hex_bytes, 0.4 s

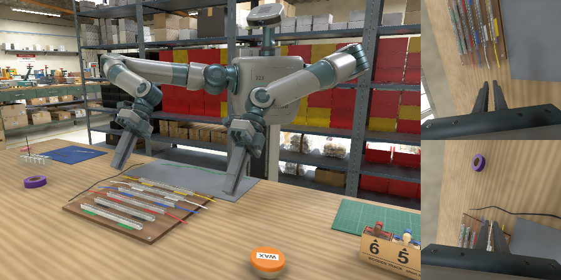R -293 299 866, -33 80 -50, 37 60 71, 13. L 44 299 674, -35 77 -54, 42 64 64, 13. Camera 350, 0 25 97, 100 1 0

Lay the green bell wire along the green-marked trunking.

815B2A61E4C07997A5E5F86DB565DD47C83A87AE5F
